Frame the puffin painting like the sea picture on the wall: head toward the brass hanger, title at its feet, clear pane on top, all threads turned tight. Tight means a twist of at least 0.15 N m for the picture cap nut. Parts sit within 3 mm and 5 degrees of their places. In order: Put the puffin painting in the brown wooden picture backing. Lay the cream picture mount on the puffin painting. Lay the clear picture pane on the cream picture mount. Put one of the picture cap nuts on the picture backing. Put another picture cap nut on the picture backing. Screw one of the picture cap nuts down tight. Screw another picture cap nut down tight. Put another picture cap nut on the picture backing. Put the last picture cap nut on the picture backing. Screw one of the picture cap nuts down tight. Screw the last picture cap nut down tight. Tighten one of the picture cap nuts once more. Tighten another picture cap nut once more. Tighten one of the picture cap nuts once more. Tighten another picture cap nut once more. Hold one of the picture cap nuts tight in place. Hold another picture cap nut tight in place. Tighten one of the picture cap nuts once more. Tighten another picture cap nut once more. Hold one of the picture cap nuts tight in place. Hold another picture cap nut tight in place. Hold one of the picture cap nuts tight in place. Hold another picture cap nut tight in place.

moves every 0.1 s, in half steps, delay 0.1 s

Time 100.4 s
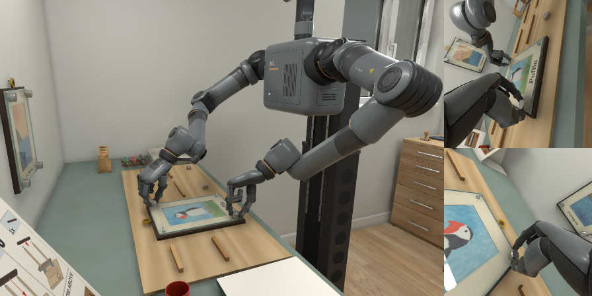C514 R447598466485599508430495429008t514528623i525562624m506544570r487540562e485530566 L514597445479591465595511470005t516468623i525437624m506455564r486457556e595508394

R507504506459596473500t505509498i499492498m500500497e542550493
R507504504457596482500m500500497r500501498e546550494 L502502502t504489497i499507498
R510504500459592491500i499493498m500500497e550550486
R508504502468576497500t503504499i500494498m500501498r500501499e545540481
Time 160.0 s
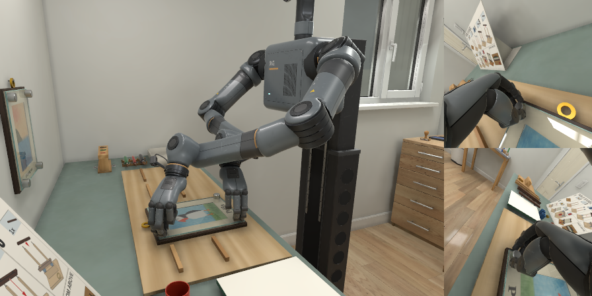C514 R515599442501600497510497400013t517531623i525561624m506560624r487541558e493538554 L465598422499600498525502597013t517468623i525438624m506438624r487460559e554528414

R500500500500536500500 L500500498498536500500e520480474
R500500500500536500500 L500502498500536500500
R500500500500536500500 L500502498500536498500r500498499
R500500500500534500500 L500502498500536498500
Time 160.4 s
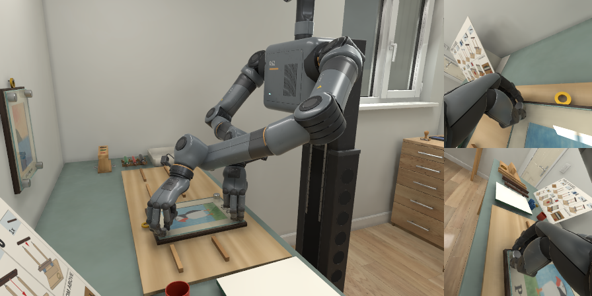C514 R515599442500600497481497402013t517531623i525561624m506560624r487542557e500545555 L465598422499600497550503586013t517468623i525438624m506439624r487459557e558525409

R500500500500520500500 L500502498500522500500
L500502498500508500500
hold
hold
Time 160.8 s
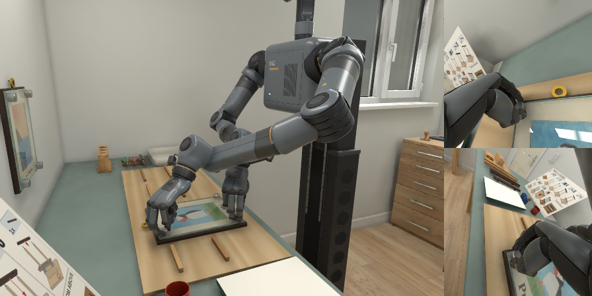C514 R515599442499600497469497405013t516531623i525561624m506560624r487542557e504549555 L465598422499600498561503579013t518468623i525438624m506440624r486457556e561523406

R498500500502516500500e510504494 L500500500500512500500
R498500500502532500500 L500500500500522500500
R500498500500536500500 L500500498500526500500
R500498500500536500500 L500500498502524500500
